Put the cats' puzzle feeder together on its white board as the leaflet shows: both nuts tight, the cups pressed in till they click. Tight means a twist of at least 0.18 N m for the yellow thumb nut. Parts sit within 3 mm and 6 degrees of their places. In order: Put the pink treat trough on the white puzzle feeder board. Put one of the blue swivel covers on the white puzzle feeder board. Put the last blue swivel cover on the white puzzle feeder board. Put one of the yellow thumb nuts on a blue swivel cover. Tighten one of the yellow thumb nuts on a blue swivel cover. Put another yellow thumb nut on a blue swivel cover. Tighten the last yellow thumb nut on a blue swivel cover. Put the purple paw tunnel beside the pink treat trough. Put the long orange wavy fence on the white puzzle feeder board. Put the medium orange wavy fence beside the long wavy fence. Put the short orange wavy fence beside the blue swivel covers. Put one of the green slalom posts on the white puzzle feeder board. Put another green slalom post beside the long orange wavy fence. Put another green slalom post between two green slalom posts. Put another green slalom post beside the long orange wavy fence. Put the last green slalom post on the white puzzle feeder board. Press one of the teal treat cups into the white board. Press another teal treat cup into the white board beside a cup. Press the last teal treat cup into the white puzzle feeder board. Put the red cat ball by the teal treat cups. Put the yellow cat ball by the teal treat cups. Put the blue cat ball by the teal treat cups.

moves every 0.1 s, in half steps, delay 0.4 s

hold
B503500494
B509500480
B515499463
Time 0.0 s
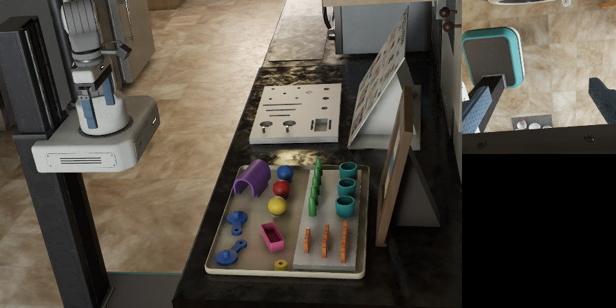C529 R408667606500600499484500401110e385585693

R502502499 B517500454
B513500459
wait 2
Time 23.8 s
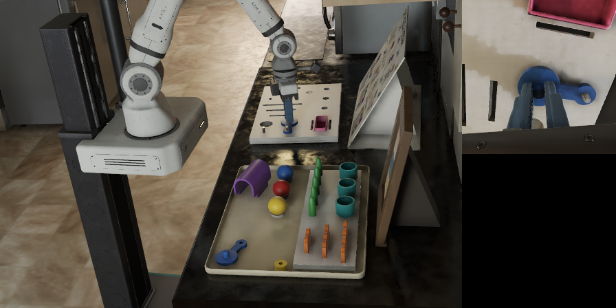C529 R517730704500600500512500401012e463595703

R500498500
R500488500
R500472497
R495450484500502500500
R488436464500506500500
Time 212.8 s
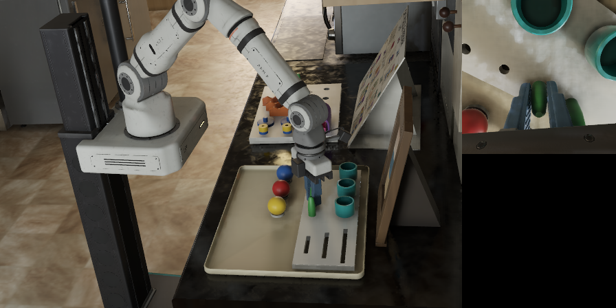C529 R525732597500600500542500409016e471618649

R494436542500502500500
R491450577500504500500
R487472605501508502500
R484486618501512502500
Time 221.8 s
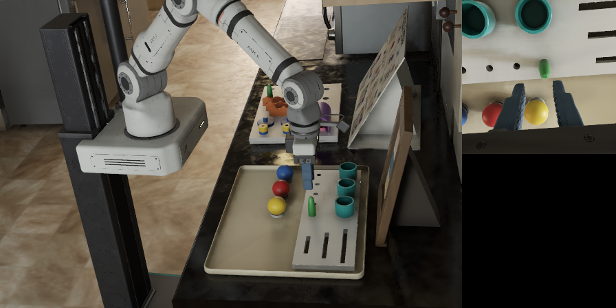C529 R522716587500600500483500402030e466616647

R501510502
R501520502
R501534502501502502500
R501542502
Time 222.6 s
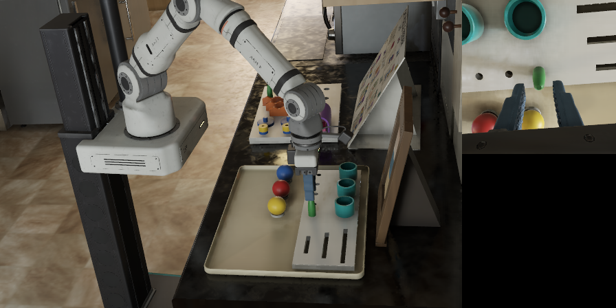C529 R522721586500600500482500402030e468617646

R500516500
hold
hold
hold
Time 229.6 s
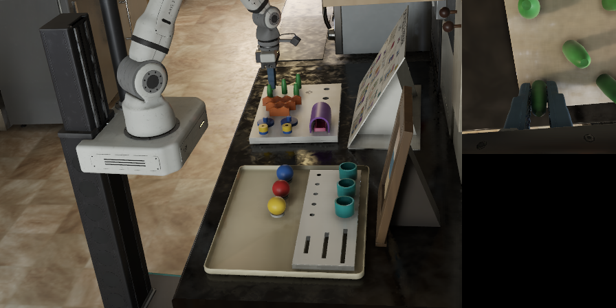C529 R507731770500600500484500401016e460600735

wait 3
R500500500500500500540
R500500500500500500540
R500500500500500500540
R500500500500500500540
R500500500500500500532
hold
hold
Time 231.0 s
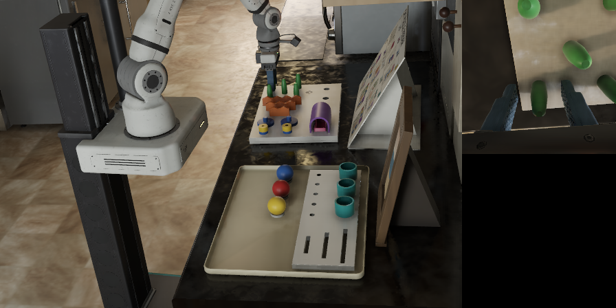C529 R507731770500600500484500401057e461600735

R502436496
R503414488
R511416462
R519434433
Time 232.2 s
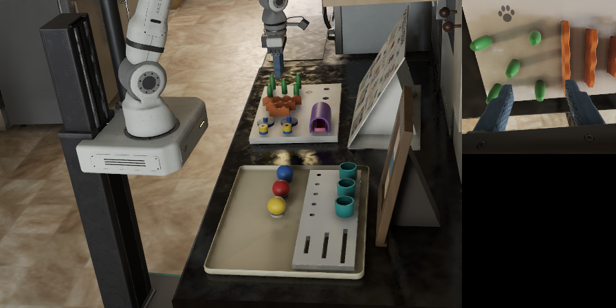C529 R515711743500600500484500401058e451590715

R532504386
R533504385
R533506385
R533506385
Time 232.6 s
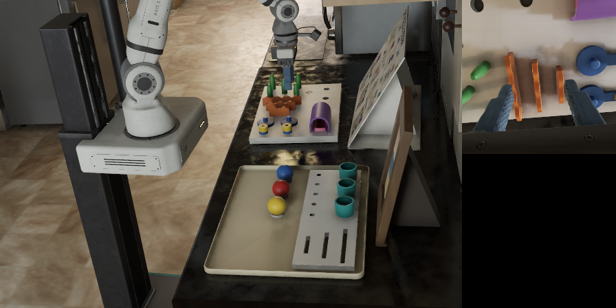C529 R521712720500600500484500401058e454591707

R532506386
R533504385
R533504385
R533504385
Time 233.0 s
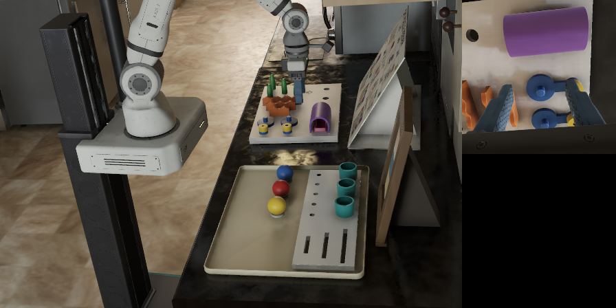C529 R527712700500600500483500401058e457592701

R532506386
R533506385
R533506385498502501500
R533504385
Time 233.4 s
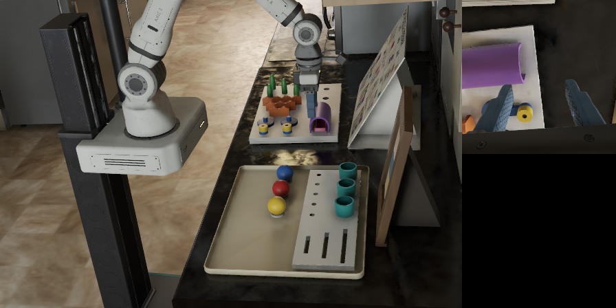C529 R533713677500600500483500401058e463595692

R532506386
R531510389
R530520397
R526526412
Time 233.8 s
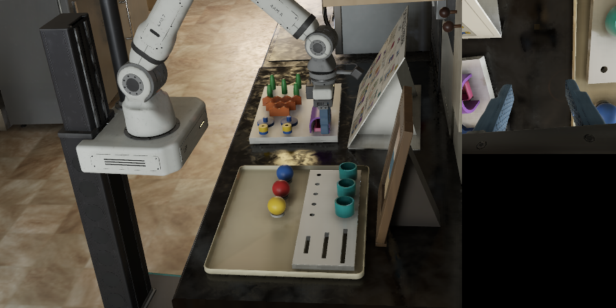C529 R541714651500600500482500402058e471603678

R516530445
R506528475
R499518496499500498500
hold
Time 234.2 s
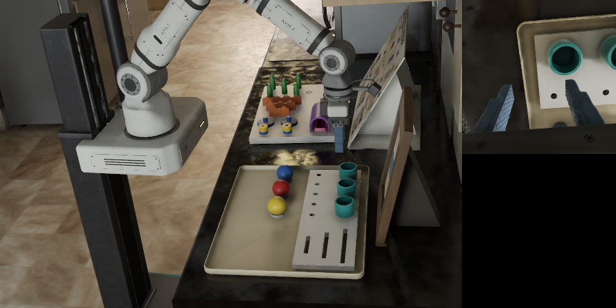C529 R546716631499600500482500402058e476610669

hold
R500498500
hold
R502504499
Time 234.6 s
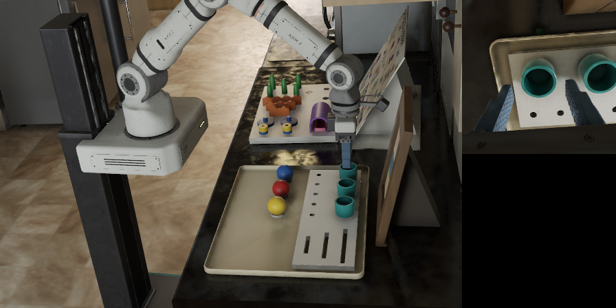C529 R548721624500600500482500402058e480615664

R503512500
R503526500
R501538502
R500538500
R500530500
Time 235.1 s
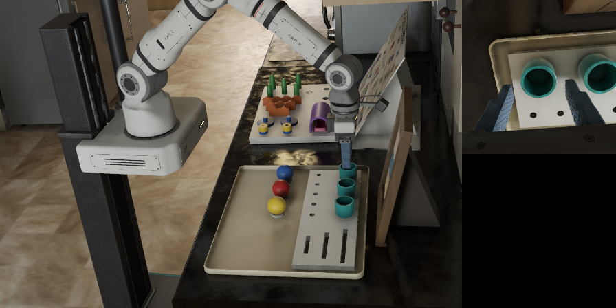C529 R548722623500600499482499402058e480615664

R500518500
hold
hold
hold
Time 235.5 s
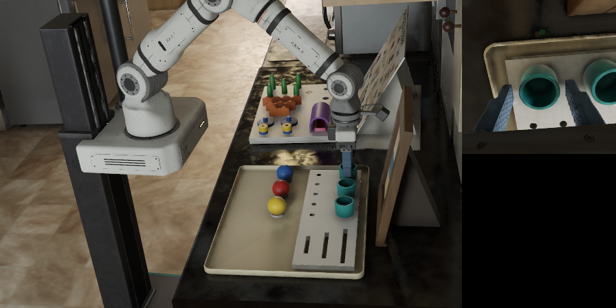C529 R549729623500600500482500402058e482619663

R500500500500500500460
R500500500500500500460
R500500500500500500460
R500498500500500500460
R500498500500500500490
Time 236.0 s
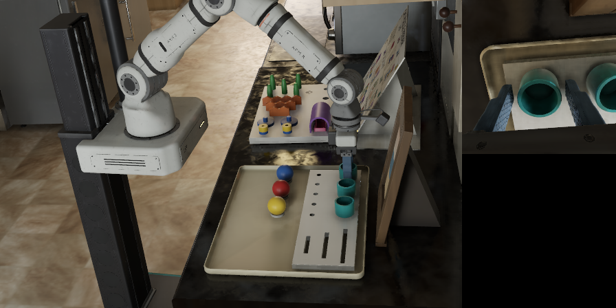C529 R549730624500600499482499402058e483619663

R500500500500500500490
R498496501500500500490
R500484500
R498468501
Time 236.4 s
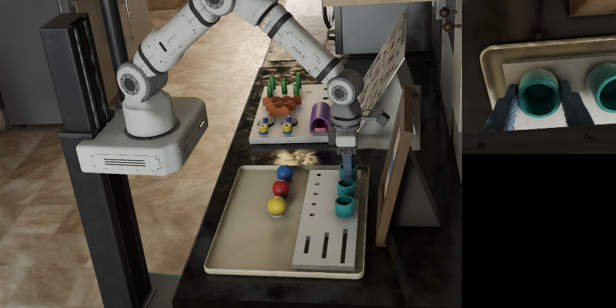C529 R549730624500600500482500402044e483619663

R496442508
R492424523
R483418550
R473432578
R468454600
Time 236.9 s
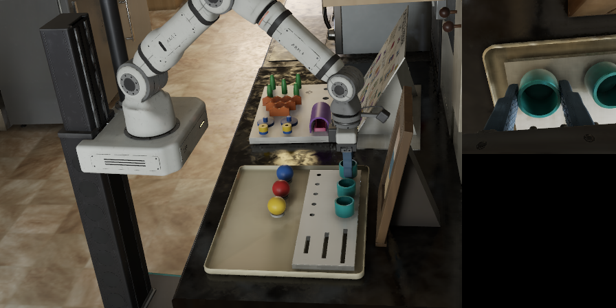C529 R549728624500600499482499402044e482618663

R468474610
R471490615
R475496616
R478500617
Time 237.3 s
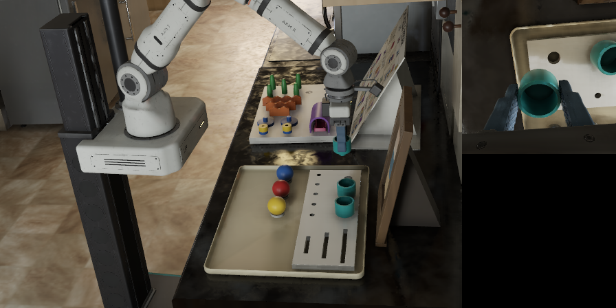C529 R546713633500600499482499402044e474608671

R481500617
R484500618502498499500
R489500618
R494500618
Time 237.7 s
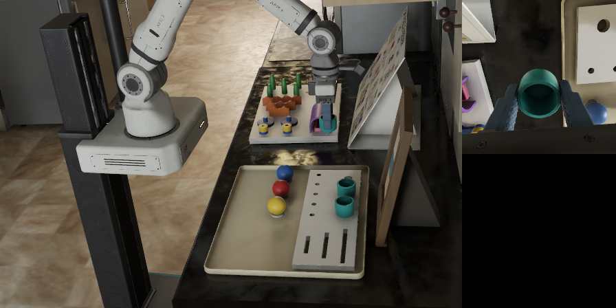C529 R540710655500600499482499402044e467599683

R499500618501500502500
R502500619
R505500619
R509500618
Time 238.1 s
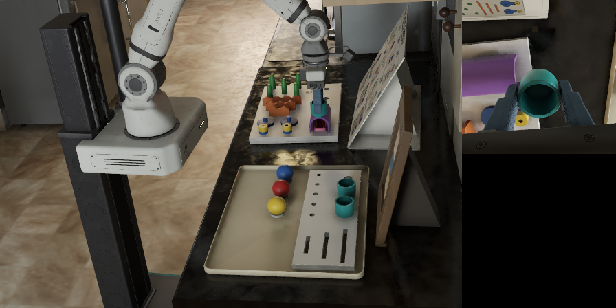C529 R536710682501600499483499401044e463595696

R515500616502498499500
R521502617
R522502616
R525502616
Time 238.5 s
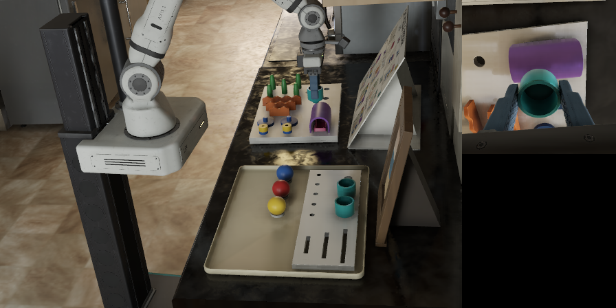C529 R537710706500600499483499401044e463595705

R530504615
R533514613
R534526605
R531546587
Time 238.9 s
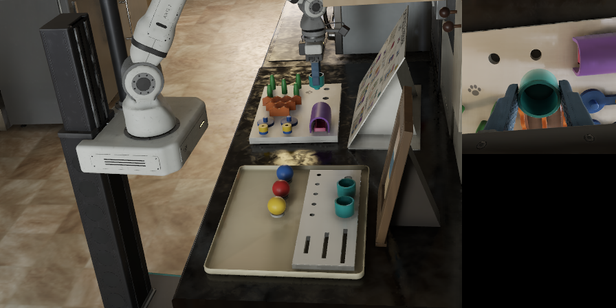C529 R541710730500600499484499401044e467598715

R525560566
R515558536
R505542514
R500520500
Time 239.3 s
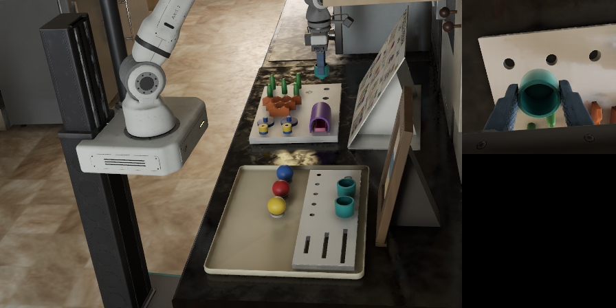C529 R546713750500600499484499401044e473604723

R499506498500498500500
hold
hold
hold
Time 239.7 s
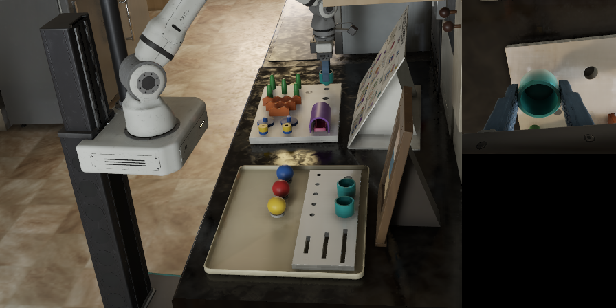C529 R550724759500600500484500401044e480611729

R500504500
R500508500
R500512500
R500512500
R500512500
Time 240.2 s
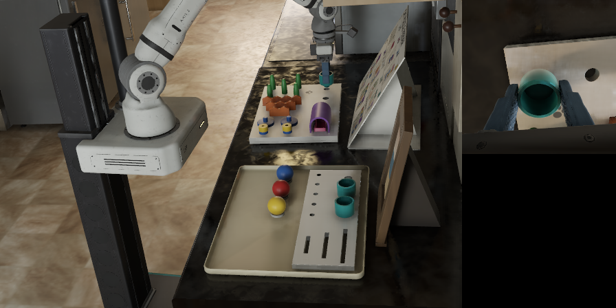C529 R550724759500600500485500401044e480612729

R500512500
R500512500
R500512500
R500510500
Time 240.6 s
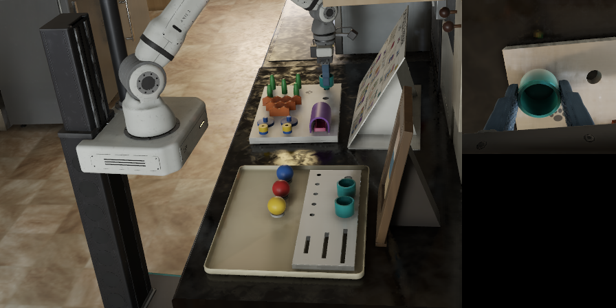C529 R550727759500600500485500401044e481613730

R500508500
hold
hold
R500500500
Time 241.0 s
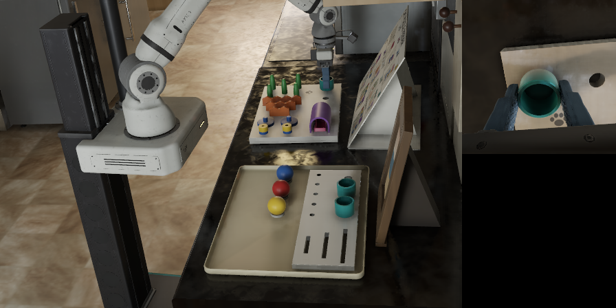C529 R550729759500600500485500401044e482614730

hold
hold
hold
R500500500500500500514
hold
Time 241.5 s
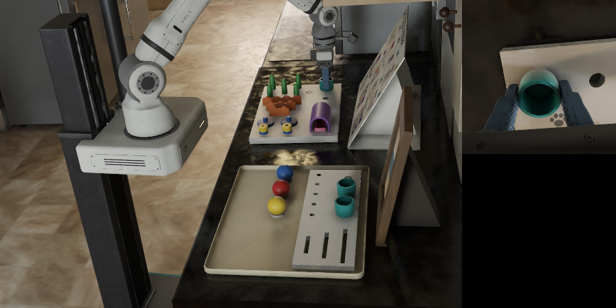C529 R550729759500600500485500401044e482614730

hold
R500500500
R500496500
R500484500
R500464497
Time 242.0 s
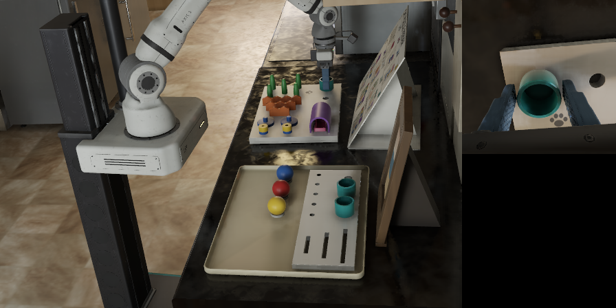C529 R550729759500600500485500401056e482614730

R500438490
R500426473
R497438440500502500500
R497462410500504500500
